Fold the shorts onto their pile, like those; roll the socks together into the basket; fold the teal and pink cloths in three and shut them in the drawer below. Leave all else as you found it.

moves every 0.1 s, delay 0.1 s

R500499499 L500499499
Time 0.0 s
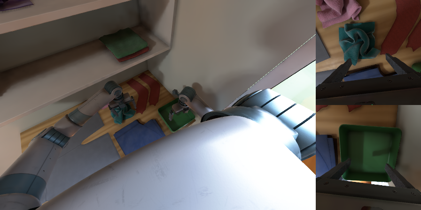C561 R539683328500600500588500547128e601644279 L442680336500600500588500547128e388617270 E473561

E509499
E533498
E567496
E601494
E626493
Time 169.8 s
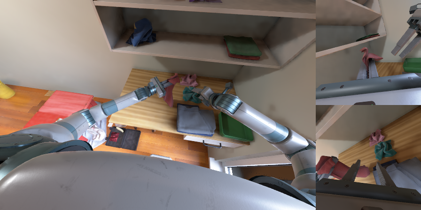C558 R565639360486567573572557461060e642610262 L534627382589494546546515413004e401630307 E510558

L499500498489501495500
L499501499486501493500
L499501499484501492500
L498501499482501491500
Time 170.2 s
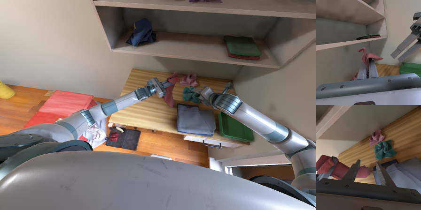C558 R565639360486567573572557461060e642610262 L534627382589494546546500411004e401630307 E510558

L498501498480501490500
L498502498477501489500
L499502498475502488500
L499503499473502487500
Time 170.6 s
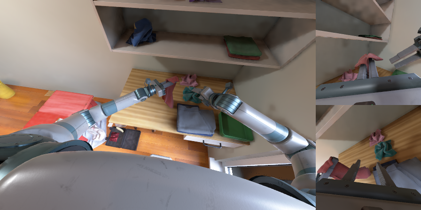C558 R565639360486567573572557461060e642610262 L533628382589495546543473414004e401630306 E510558

L498503499471502487500
L498503499470501486500
L498502498469501485500
L498503498468501484500
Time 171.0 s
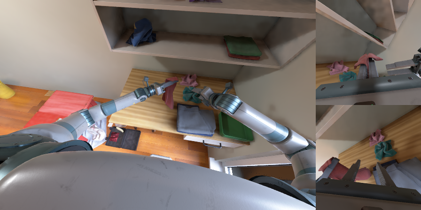C558 R565639360486567573572557461060e642610262 L533630382589496546534439429004e400629306 E510558

L498503498466502484500
L498504499465502484500
L498503499465501483500
L498503499465501483500
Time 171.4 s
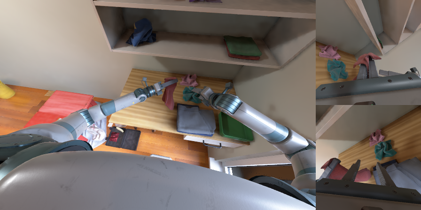C558 R565639360486567573572557461060e642610262 L532631381589497546518410460004e400629306 E510558

L498503498465501483500
L498503498465501483500
L498503498465501483500
L498503498465500484500
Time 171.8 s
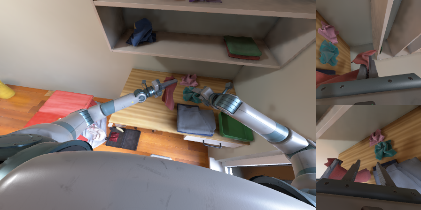C558 R565639360486567573572557461060e642610262 L532633381589498546497400501004e399629306 E510558

L498502498466500484500
L498502497467500484500
L498502498469500485500e497495507
L498503498470500486500
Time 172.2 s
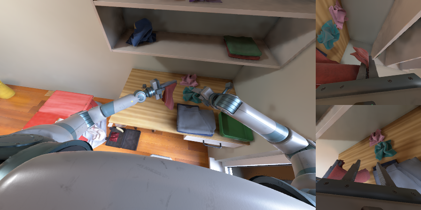C558 R565639360486567573572557461060e642610263 L531634381589499546476414544004e399630305 E510558

L499502499471500486500e497494507
L499502498472500487500
L499501499475500488500e497493507
L498502498477500489500
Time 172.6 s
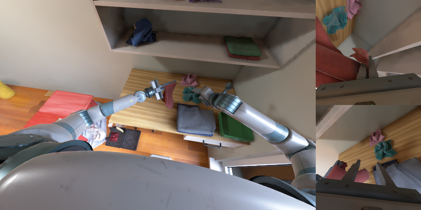C558 R565639360486567573572557461060e642610262 L531635381589500546466435568004e399629305 E510558

L498501498479500490500e499498503
L499501498481500491500
L499500498483500492500
L499500498486499493500e501500501
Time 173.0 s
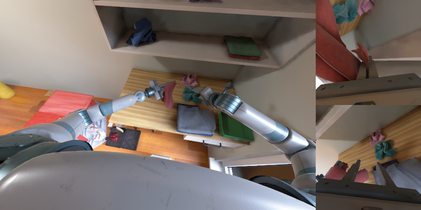C558 R565639360486567573572557461060e642610263 L531636381589501546459458581004e398628306 E510558

L499499498488499494500
L499499498491500496500
L500499499494500497500
hold
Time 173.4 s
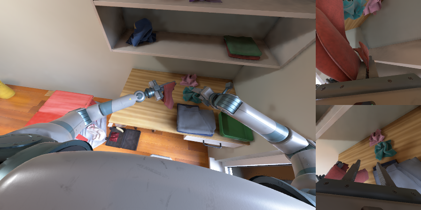C558 R565639360486567573572557461060e642610262 L530637381589501546456472586004e397627307 E510558

L500499498498500499500
hold
L499498499
hold
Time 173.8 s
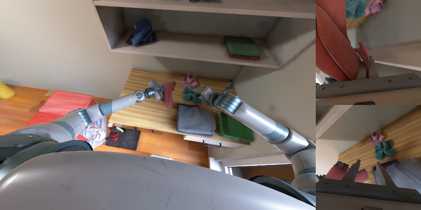C558 R565639360486567573572557461060e642610262 L530637381589502546456475586004e397628307 E510558

hold
hold
hold
hold
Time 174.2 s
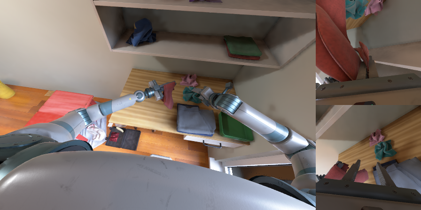C558 R565639360486567573572557461060e642610262 L530637381589502546456475586004e397627307 E510558

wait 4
L500499498499500499500
L500499498497500499500
L499499499496500498500
L499498500494500497500
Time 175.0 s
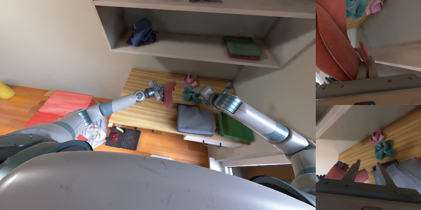C558 R565639360486567573572557461060e642610262 L531637381589502546456476587004e398628306 E510558

L499500499493500496500
L499500498492499496500
L499500499490499496500
L499500499489500495500
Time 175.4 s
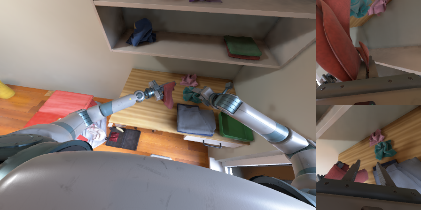C558 R565639360486567573572557461060e642610262 L530637381589502546455486588004e397627307 E510558

L499500499488500494500
L499501498487500493500
L498500499485499493500
L498500499484499492500
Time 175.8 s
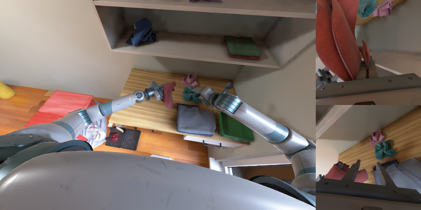C558 R565639360486567573572557461060e642610262 L530638381589502546454500589004e398628306 E510558

L498501500483499492500
L499502499482500491500
L499501499481500491500
L498502499481499491500
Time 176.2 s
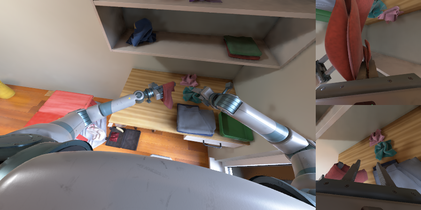C558 R565639360486567573572557461060e642610262 L530638381589502546455522586004e397628306 E510558

L498501499480499491500
L498502499479499490500
L498502499478499489500
L498503499477499489500
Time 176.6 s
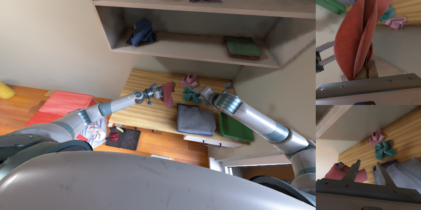C558 R565639360486567573572557461060e642610262 L529639381589504546459550576004e397628306 E510558

L498502499477499489500
L498502499477499489500
L498502499477499489500
L498502499476498489500
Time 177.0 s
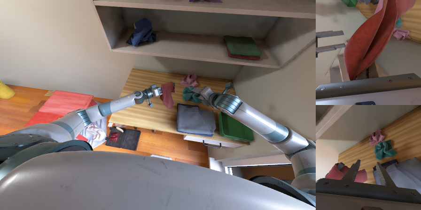C558 R565639360486567573572557461060e642610262 L529640381589504546465571561004e397628306 E510558

L498502499476498488500
L498502499476498488500
L497503499476499488500
L497502499476499488500
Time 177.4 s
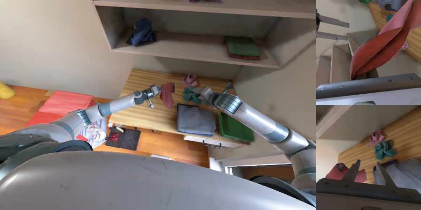C558 R565639360486567573572557461060e642610262 L528642381588505547477591534004e396628305 E510558

L497503499476499489500
L498502499476498489500
L498502500477498489500
L498502499477498489500
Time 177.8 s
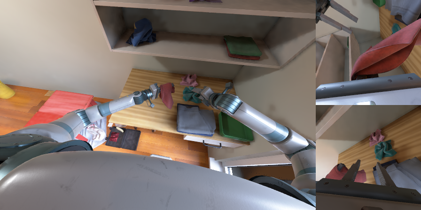C558 R565639360486567573572557461060e642610262 L527643381588506546490599506004e396628305 E510558

L498502500478498489500
L498502499478498489500
L498502499479498490500
L498502499480498490500
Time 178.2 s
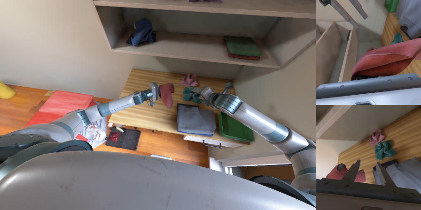C558 R565639360486567573572557461060e642610262 L527644381588507547502598482004e396628305 E510558

L498502499481499491500
L498502499482499491500
L498502499482499491500
L498502499483498492500
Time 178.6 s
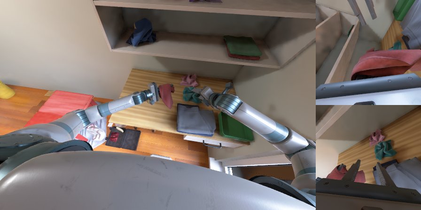C558 R565639360486567573572557461060e642610262 L526645381588507547514591460004e396628305 E510558

L498501500484498492500
L498501499486498493500
L499501499487499493500
L499501499488499494500
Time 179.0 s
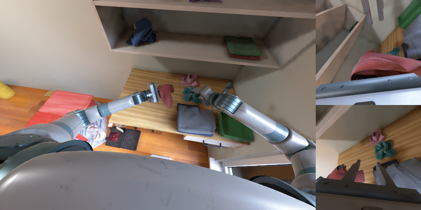C558 R565639360486567573572557461060e642610262 L526646382588508547523579444004e395628305 E510558

L499500499489499495500
L499500499490499496500
L499500499492499496500
L499500499493499496500
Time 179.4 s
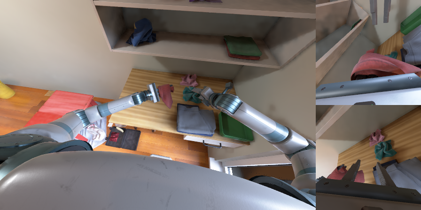C558 R565639360486567573572557461060e642610262 L526646381588509547529569434004e395628305 E510558

L499500499495499497500
L499500499496500498500
hold
hold
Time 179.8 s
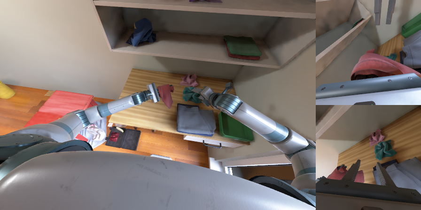C558 R565639360486567573572557461060e642610262 L526647382588508547532564430004e395628305 E510558

hold
hold
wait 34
L499499499486498493500
L499499499472497485500
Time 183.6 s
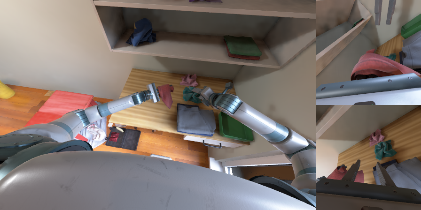C558 R565639360486567573572557461060e642610262 L526647382588509547532563429004e395627305 E510558

L499499499461496480500
L500499499459496478500
L500498499459496479500
L500499499459496479500
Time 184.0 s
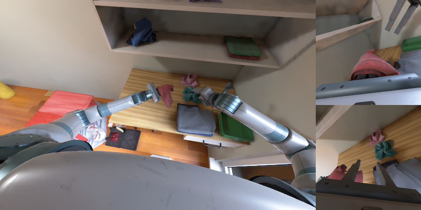C558 R565639360486567573572557461060e642610262 L525647382588509547544525414004e395628305 E510558

L499498499460496479500
L499499499460496478500
L499499499460496478500
L500499499459496478500
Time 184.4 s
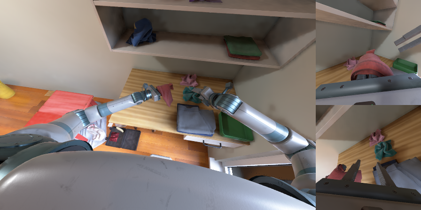C558 R565639360486567573572557461060e642610262 L525647382588509547547470417004e395627305 E510558

L500499498459496479500
L500499499459496479500
L500499498460496479500
L500499499460496479500
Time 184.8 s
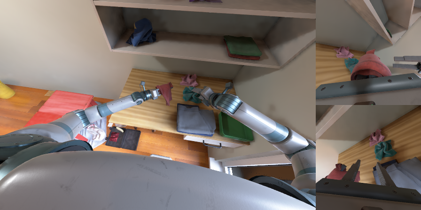C558 R565639360486567573572557461060e642610262 L525647382588509547537424446004e395628305 E510558

L499499498460496478500
L499499499460496478500
L499499499460496478500
L500498499460496479500
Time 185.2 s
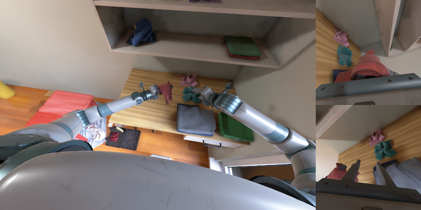C558 R565639360486567573572557461060e642610262 L525647382588509547514401491004e395628305 E510558

L500498499459496479500
L500499498461497480500
L500499498473498486500
L499499499487499493500
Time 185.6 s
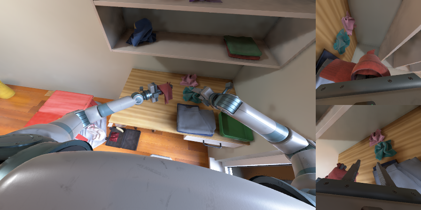C558 R565639360486567573572557461060e642610262 L526647382588509547488409539004e395627305 E510558

hold
hold
hold
hold
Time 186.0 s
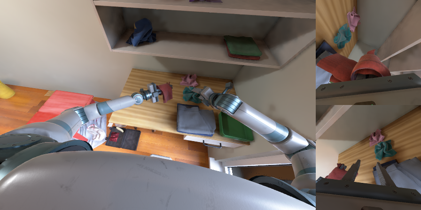C558 R565639360486567573572557461060e642610262 L525647382588509547482415549004e394625308 E510558

hold
L500498498
hold
hold
